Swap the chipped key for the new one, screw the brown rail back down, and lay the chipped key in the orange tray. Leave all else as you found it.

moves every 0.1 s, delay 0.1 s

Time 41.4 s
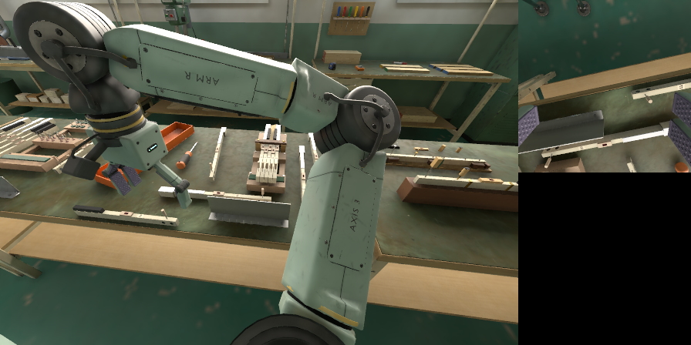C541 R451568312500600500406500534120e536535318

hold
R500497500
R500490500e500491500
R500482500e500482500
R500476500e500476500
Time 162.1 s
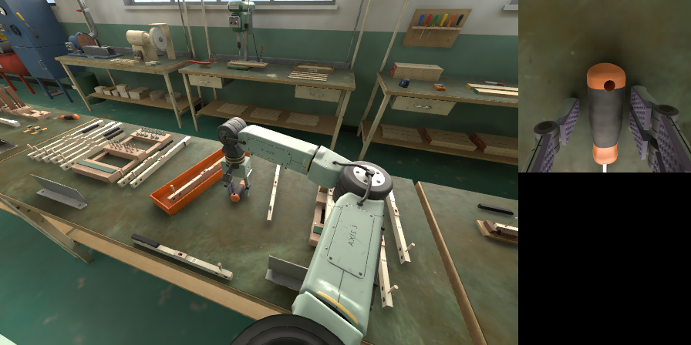C541 R481629374500600500405500531052e554573321

hold
hold
hold
hold
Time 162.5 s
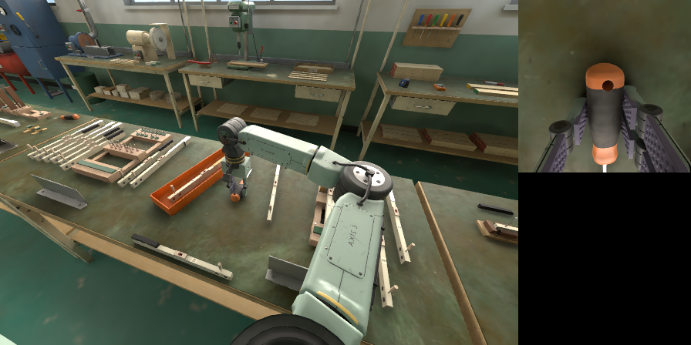C541 R481629374500600500405500531033e554573321

hold
R500500500500500500494
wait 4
R500480500499500501500
R501460500497501501500
R507451501496507502500
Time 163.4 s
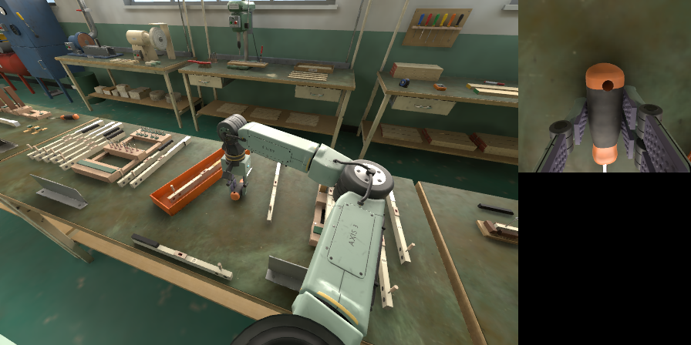C541 R481624374499600499405500531032e554572321

R516459501496515502500
R527472503496533502500
R534483503497549502500
R539490504498556502500
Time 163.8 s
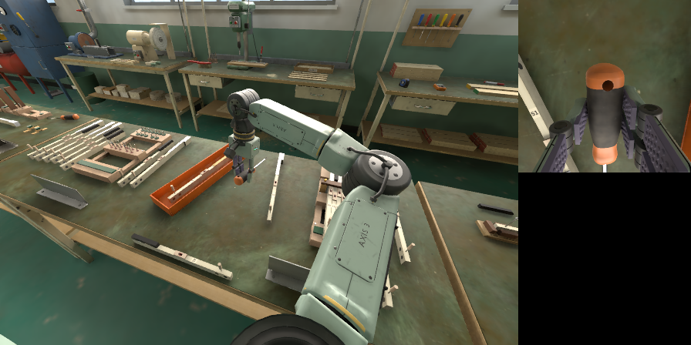C541 R489609374495600494421500561032e556564319

R543493504498558502500
R544494504499559503500
R541496504499556504500
R532501502500542510500
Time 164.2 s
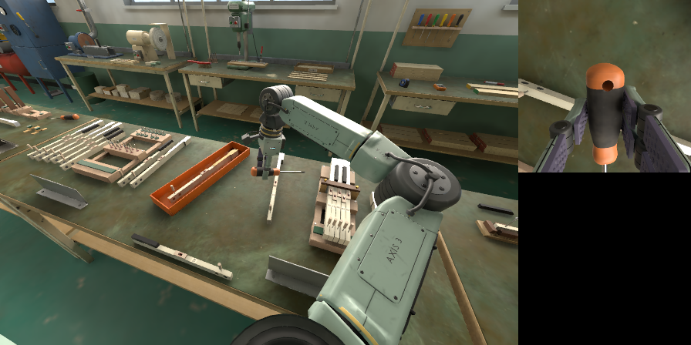C541 R506606376488599499493500600032e568561308

R521508500502526516500
R514513499505517521500
R508513498506511521500e525543470
R504508498504506513500
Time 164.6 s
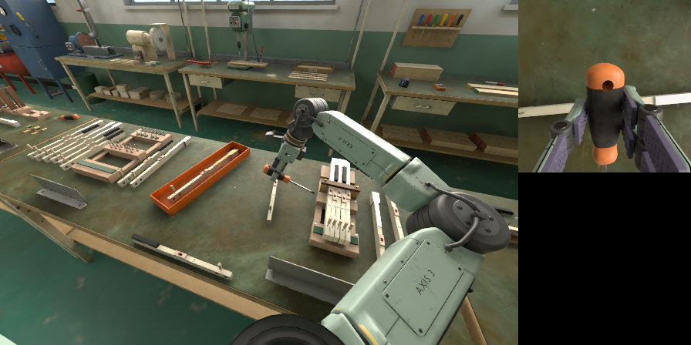C541 R515609376465593511530500595032e580569295

hold
R500500500500500500500
hold
R501501500
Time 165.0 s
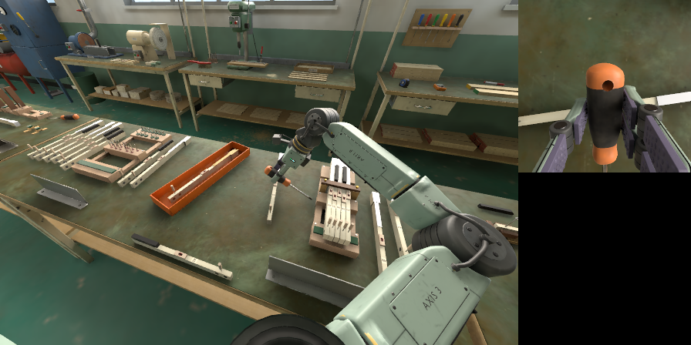C541 R516611376459590515533500594032e584577290

R504503499
R508506497
R508506497
R507502498
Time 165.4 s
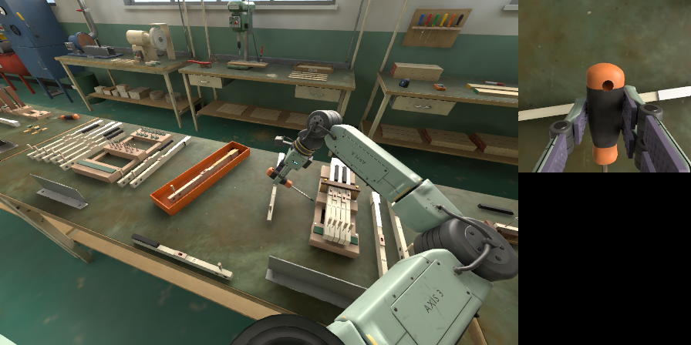C541 R518613375459590515533500594032e585578289

R508491497499500497500
R513481496498500493500
R517477494497500491500
R518478494496500491500
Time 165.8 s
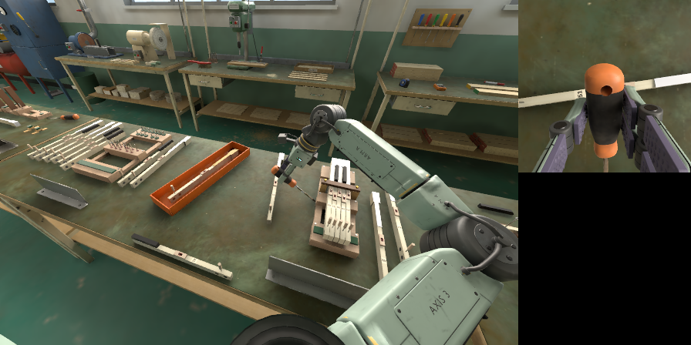C541 R522608374464592513533500594032e585574288

R519481493496500491500
R520482493497500491500
R522484492497500491500
R523486492496500492500
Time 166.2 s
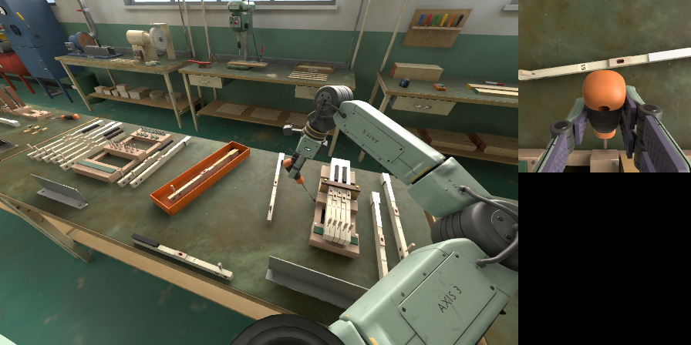C541 R530600371476597509533500594031e584565288

R525489492496500491500
R526491491497500491500
R527494491497501491500
R527496491497500491500
